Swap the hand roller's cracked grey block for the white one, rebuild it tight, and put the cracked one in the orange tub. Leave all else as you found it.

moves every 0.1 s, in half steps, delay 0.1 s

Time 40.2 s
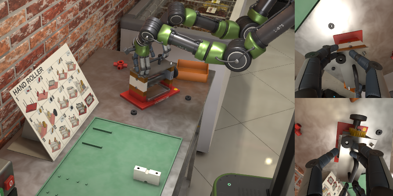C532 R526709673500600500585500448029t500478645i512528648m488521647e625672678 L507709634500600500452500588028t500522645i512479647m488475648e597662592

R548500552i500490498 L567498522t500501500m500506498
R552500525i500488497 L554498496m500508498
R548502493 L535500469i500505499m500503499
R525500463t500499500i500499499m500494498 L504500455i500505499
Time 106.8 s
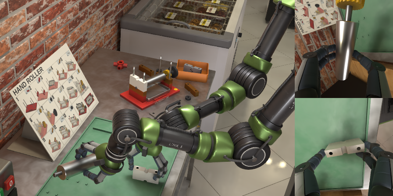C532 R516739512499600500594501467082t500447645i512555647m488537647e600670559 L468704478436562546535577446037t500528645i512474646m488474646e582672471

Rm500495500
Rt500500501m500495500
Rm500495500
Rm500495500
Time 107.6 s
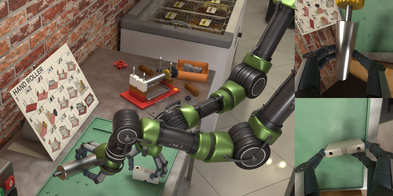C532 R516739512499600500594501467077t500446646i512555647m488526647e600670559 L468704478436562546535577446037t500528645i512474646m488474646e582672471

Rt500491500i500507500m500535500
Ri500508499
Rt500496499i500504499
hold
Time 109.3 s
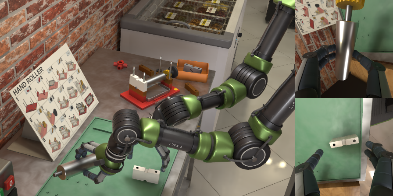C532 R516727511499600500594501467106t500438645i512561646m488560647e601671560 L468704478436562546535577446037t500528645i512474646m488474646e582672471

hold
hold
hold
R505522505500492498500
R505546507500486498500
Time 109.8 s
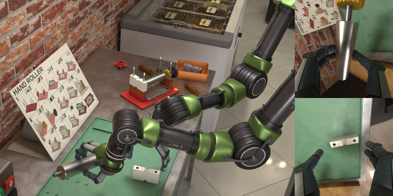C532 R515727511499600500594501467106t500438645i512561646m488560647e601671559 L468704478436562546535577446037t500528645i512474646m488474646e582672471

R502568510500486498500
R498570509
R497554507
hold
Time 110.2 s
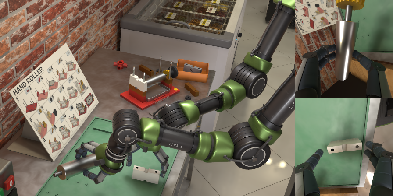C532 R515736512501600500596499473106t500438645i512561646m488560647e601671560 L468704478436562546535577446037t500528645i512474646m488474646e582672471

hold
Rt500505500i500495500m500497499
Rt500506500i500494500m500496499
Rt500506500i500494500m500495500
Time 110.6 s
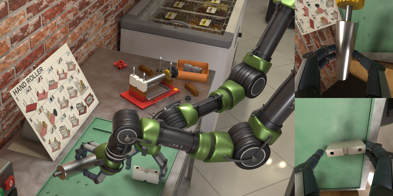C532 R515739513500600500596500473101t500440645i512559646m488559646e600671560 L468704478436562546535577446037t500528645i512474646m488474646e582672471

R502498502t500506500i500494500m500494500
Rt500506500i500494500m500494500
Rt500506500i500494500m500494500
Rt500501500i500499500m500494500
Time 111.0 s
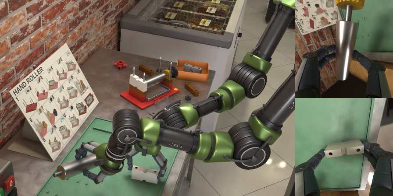C532 R515739513500600500596500473088t500447645i512553646m488552646e600671560 L468704478436562546535577446037t500528645i512474646m488474646e582672471

Rt500505501i500496501m500497501
Rt500512501i500490501m500492501
Rt500520499i500485500m500488500
Rt500520499i500483500m500486500
Rt500520498i500479499
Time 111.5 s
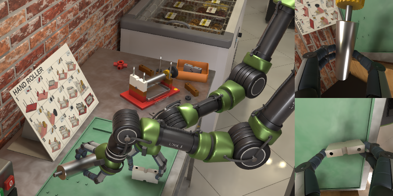C532 R515739513500600500596500473082t500451645i512554646m488545647e600671560 L468704478436562546535577446037t500528645i512474646m488474646e582672471

Rt500519498i500475499
Rm500495499
hold
R502500502
hold
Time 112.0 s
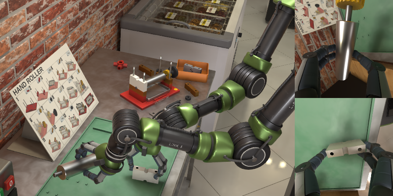C532 R515739513500600500596500473079t500452645i512554646m488541646e600671560 L468704478436562546535577446037t500528645i512474646m488474646e582672471

hold
hold
hold
R503466507500506500500
R501434516500514500500
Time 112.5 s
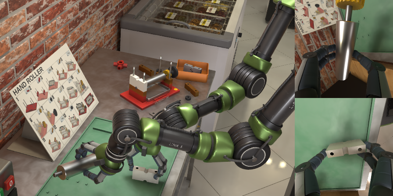C532 R515739512501600500596499473079t500452645i512555646m488541646e600671560 L468704478436562546535577446037t500528645i512474646m488474646e582672471

R497404539500522502500t500519499i500476500
R493390567500530500500
R488394594500532500500
R485400613500534500500i500474499m500497500
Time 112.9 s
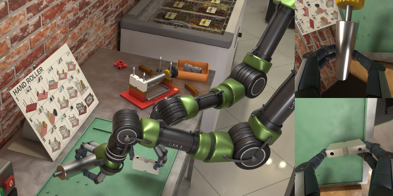C532 R514728517500600500593500464078t500452645i512555646m488541646e601672562 L468704478436562546535577446037t500528645i512474646m488474646e582672471

R483410625502534500500
R482412630502534500500
R483412632502534500500
R483414632500534500500
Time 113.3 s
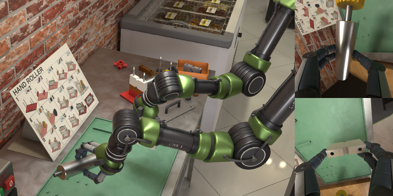C532 R511714534500600500586500448078t500453645i512555646m488541646e601673567 L468704478436562546535577446037t500528645i512474646m488474646e582672471

R483414632500534500500
R484416627500534500500
R486424617502532500500
R489434600502526500500
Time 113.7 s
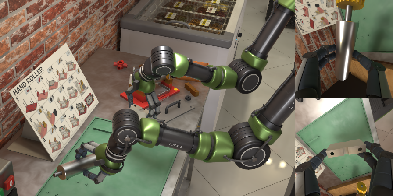C532 R508701554500600499575499434078t500453645i512555646m488541646e599673572 L468704478436562546535577446037t500528645i512474646m488474646e582672471

R493454569502518500500
hold
hold
hold
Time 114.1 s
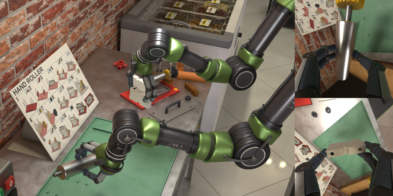C532 R506693566500600500567500426078t500453645i512555646m488541646e595672574 L468704478436562546535576446037t500528645i512474646m488474646e582672471

hold
hold
hold
B499495500
B498487500
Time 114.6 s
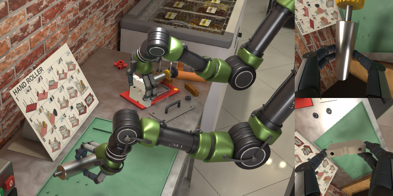C532 R506693567500600500566500425078t500453645i512555646m488541646e595671574 L468704478436562546535577446037t500528645i512474646m488474646e582672471

B496476500
B494467500
B492457500
B490450500
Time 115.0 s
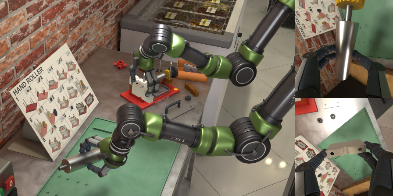C532 R509693576500600500566500425078t500453645i512555646m488541646e597672583 L471704488437562547535577446037t500528645i512474646m488474646e585672479

B489443500
B488437500
B488433501
B487430501
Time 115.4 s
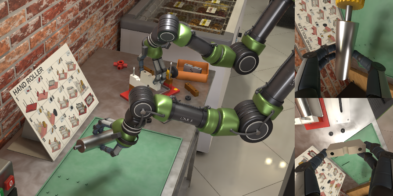C532 R517693600500600500566500425078t500453645i512555646m488541646e604672604 L478704511436562546535577446037t500528645i512474646m488474646e592672501

B487428500
B487428500
B487430500
B487432500
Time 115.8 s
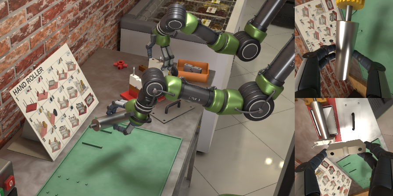C532 R525693628500600500567500425078t500453645i512555646m488541646e613671633 L487704540436562546535576446037t500528645i512474646m488474646e600672529

B488436500
B489442500
B491449500
B492457500
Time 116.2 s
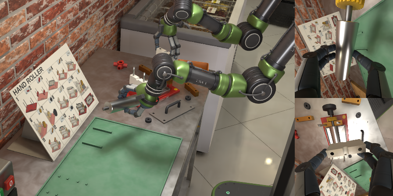C532 R533693653500600500567500425078t500453645i512555646m488541646e621671658 L495704565436562546535576446037t500528645i512474646m488474646e608672555

B494466500
B495475500
B497484500
hold
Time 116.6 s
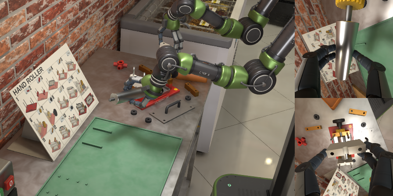C532 R537693666500600500567500425078t500453645i512555646m488541646e625671673 L499704578436562546535576445037t500528645i512474646m488474646e612672569

hold
hold
hold
hold
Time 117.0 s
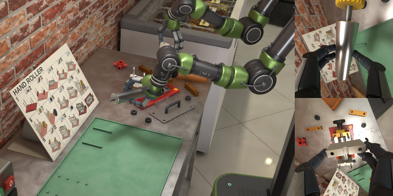C532 R537693666500600500567500425078t500453645i512555646m488541646e625671674 L499704577436562546535577446037t500528645i512474646m488474646e613672571

hold
hold
hold
hold
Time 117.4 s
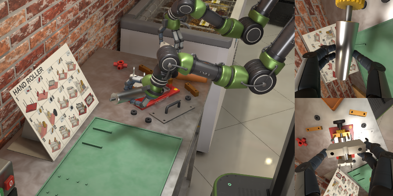C532 R537693667500600500567500425078t500453645i512555646m488541646e626671674 L499704578436562546535576446037t500528645i512474646m488474646e613672571

Lt500464484
hold
hold
hold
R497502519
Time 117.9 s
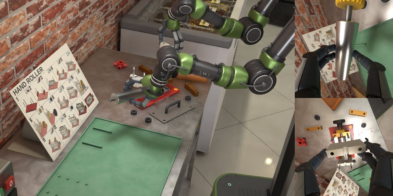C532 R537693666500600500567500425078t500453645i512555646m488541646e626671674 L499704578436562546535577446037t500528645i512474646m488474646e613672571

R492508532
R490518534
R493524526
R499524515
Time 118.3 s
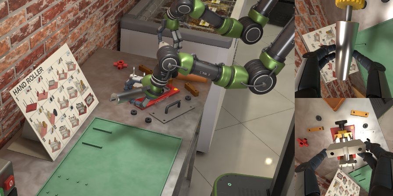C532 R536694669500600500567500425078t500453645i512555646m488541646e625671675 L499704578436562546535577446037t500528645i512474646m488474646e613672571

R501518506
R502510502
hold
R504502501
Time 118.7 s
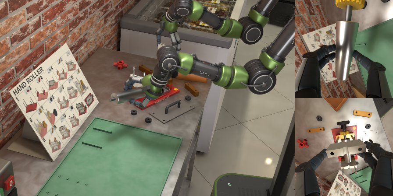C532 R535698671500600500567500425078t500453645i512555646m488541646e626672676 L499704578436562546535576446037t500528645i512474646m488474646e613672571

hold
hold
hold
R502498502
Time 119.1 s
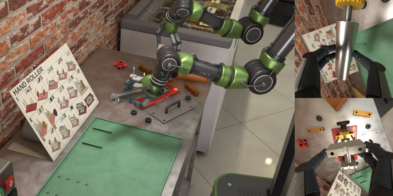C532 R535698671500600500567500425078t500453645i512555646m488541646e626672676 L499704578436562546535577446037t500528645i512474646m488474646e613672571

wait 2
R502500502500502500500
R502502500502506498500
R502506500501508496500
R502510500
R502512502
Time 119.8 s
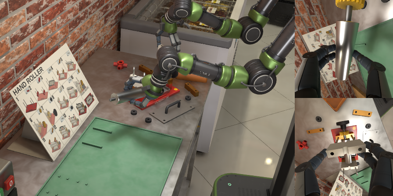C532 R535699671502600501565499424078t500453645i512555646m488541646e626672676 L499704578436562546535576446037t500528645i512474646m488474646e613672571

R502510502
R504510501
R504510501
R504512501
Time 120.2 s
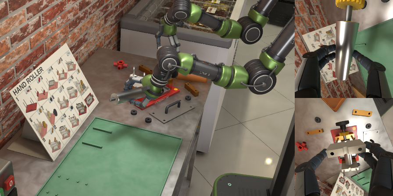C532 R535701671502600501564499423078t500453645i512555646m488541646e625672676 L499704578436562546535577446037t500528645i512474646m488474646e613672571

R502512502
R502512502
R502512502
R504512501
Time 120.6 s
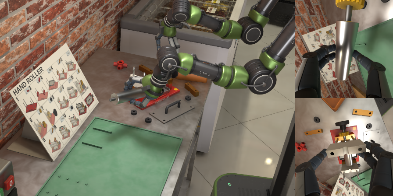C532 R535703671502600501564499423078t500453645i512555646m488541646e626672676 L499704578436562546535576446037t500528645i512474646m488474646e613672571

R504512501
hold
R504508501
R502498502
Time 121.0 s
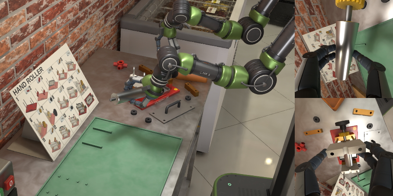C532 R535704671502600501564500423078t500453645i512555646m488541646e626672676 L499704578436562546535577446037t500528645i512474646m488474646e613672571

hold
hold
hold
Rt500518499i500476500
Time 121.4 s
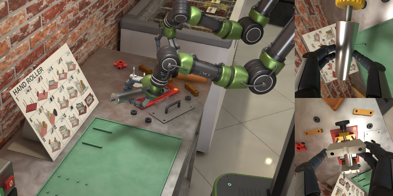C532 R535704671502600501564499423078t500453645i512555646m488541646e626672676 L499704578436562546535576446037t500528645i512474646m488474646e613672571

hold
Ri500474499
R503502504
R502504502500500498500
R504506501
R506504499i500475499
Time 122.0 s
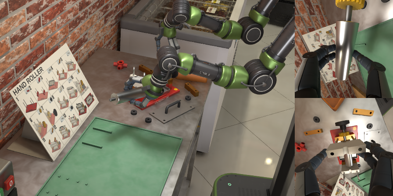C532 R535704671502600501564499423078t500453645i512555646m488541646e626672676 L499704578436562546535577446037t500528645i512474646m488474646e613672571

R508504500
Ri500474499
R509504504
hold
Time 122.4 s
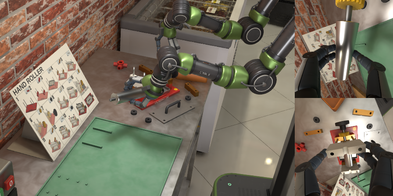C532 R535704671502600501564499423078t500453645i512555646m488541646e626672676 L499704578436562546535577446037t500528645i512474646m488474646e613672571

R505500505500500500500
R503496506
R501496504
R499496504
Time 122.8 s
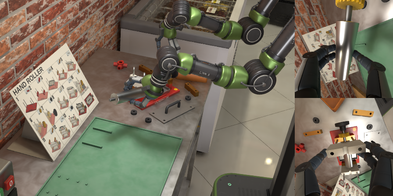C532 R535705671503600501564499423078t500453645i512555646m488541646e627672676 L499704578436562546535576446037t500528645i512474646m488474646e613672571

R498498500i500475499
R500498500
R502498500
R504498501
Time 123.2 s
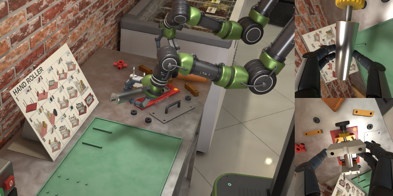C532 R535705671503600501564499423078t500453645i512555646m488541646e626672676 L499704578436562546535577446037t500528645i512474646m488474646e613672571

R506500501
R506502501
hold
hold
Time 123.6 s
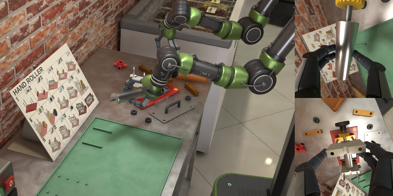C532 R535705671503600501564499423078t500453645i512555646m488541646e626672676 L499704578436562546535576446037t500528645i512474646m488474646e613672571

hold
R502520502
R502542502
R504560501
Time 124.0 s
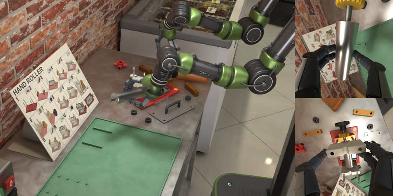C532 R535707671503600501564499423078t500453645i512555646m488541646e627672676 L499704578436562546535577446037t500528645i512474646m488474646e613672571

R505568503
R504568501
R505566503i500473499 Lm500527490
R504552501
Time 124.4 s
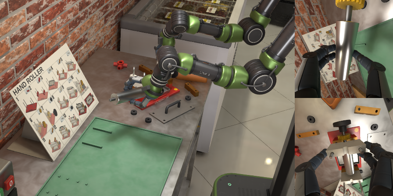C532 R535716671503600501564499423078t500453645i512555646m488541646e628673676 L499704578436562546535576446037t500528645i512474646m488474646e613672571

R505538503t500514499i500480500m500498500 L505494505
Rt500505500i500493501m500499500 L514490530502500498500
Rt500499500i500501500m500501500 L522484563503500493500
R506502499t500498500i500502500m500503500 L533480598504502489500
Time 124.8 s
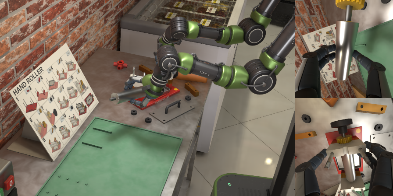C532 R535723671503600501564499423079t500452645i512556646m488541646e629673677 L499704579437562546535576446037t500528645i512474646m488474646e613672571

R508494498t500497500i500503500m500504500 L539476621504502487500
R508468498t500496500i500504500m500505500 L544478636503502485500
R506436499t500487500i500510500m500521500 L547480642503502483500
R506406501t500486500i500508500m500525499 L550484643501502484500
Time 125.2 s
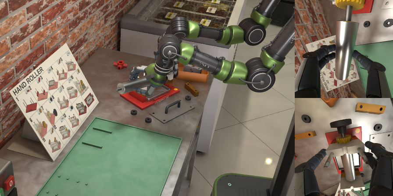C532 R536721670503600501564499423088t500447645i512560646m488544647e630673676 L504701597441565548540575447037t500528645i512474646m488474646e614673576

R505390503t500492500i500503500m500523498 L550488643501500484500
R505394524i500497500m500506499 L547490642499500484500
R504412550t500501500i500495500m500497500 L546492644499500484500
R506456582m500494501 L546494644497502484500
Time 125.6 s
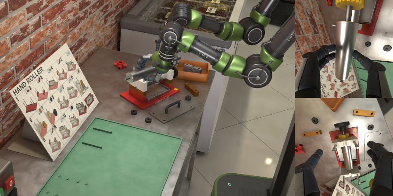C532 R536706672503600501564499423111t500437645i512564646m488566646e628673676 L512700619447570548547571447037t500528645i512474646m488474646e614672582

R508502606500498500500 L546494644495502485500
R509538620 L548494644493502485500
R508558625498498502500 L547494640493500485500
R499570620m500499500 L543502620493500487500
